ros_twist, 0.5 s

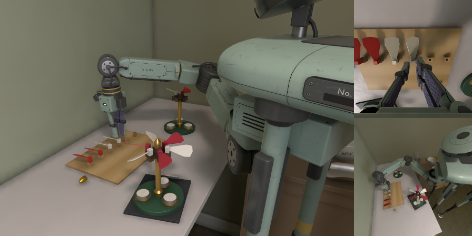R 707 135 932, -4 -4 -100, 36 -93 2, 16. Base. Camera -108 551 1362, 70 -60 -39, -65 -76 1

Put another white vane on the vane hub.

twist: {linear: {x: -0.002, y: -0.001, z: -0.030}, angular: {x: 0.00, y: 0.00, z: 0.02}}
gripper: {position: 0.016}
cmd_vel: {linear: {x: 0.000, y: 0.000}, angular: {z: 0.000}}
